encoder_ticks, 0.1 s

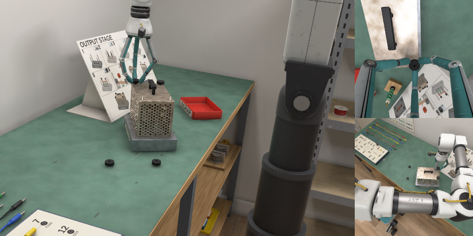R joints 66 58 -76 88 -103 83 -149, 526 -313 175, 0 0 -100, 100 -2 0, 22, tips 0 -16 197, 14 9 198, -16 12 199. Torso joints 541. Base. Camera 8 906 560, 27 -89 -36, -94 -32 9
2795,2707,1180,3051,876,2987,350,22,0,-16,197,14,9,198,-16,12,199,541,0,0,2048

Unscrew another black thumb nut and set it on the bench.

2795,2707,1180,3052,876,2988,345,25,0,-19,197,16,9,198,-18,12,199,541,0,0,2048
